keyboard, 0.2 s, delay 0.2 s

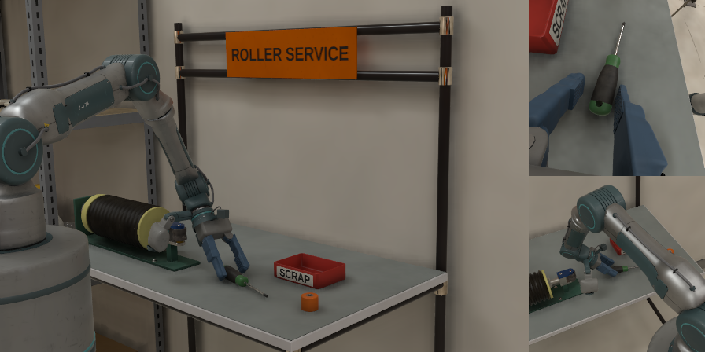R -114 552 1712, 34 77 -54, -85 0 -53, 50. Base. Camera 573, 0 18 98, 100 2 0

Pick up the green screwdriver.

> x40
